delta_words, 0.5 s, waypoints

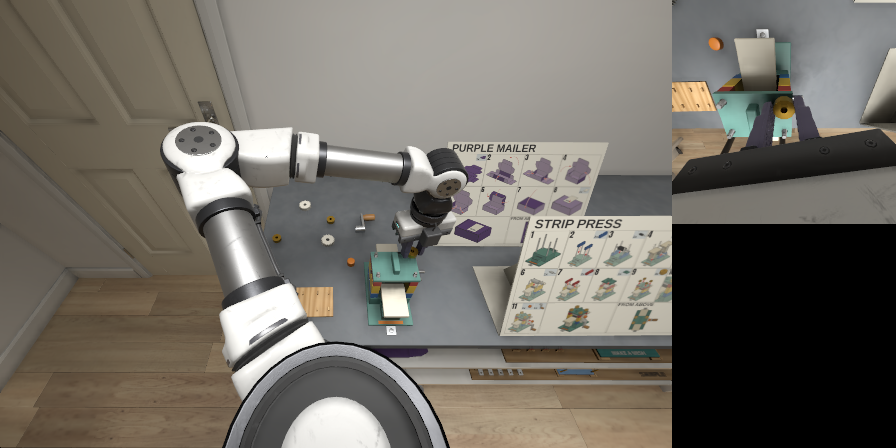R 175 512 349, 0 100 -1, 98 0 22, 26. Base. Head 0 50. Camera 670, 0 77 64, 100 0 0

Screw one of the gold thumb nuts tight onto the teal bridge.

R near 1 tipnear 1 cw 62 close 6 B500500500
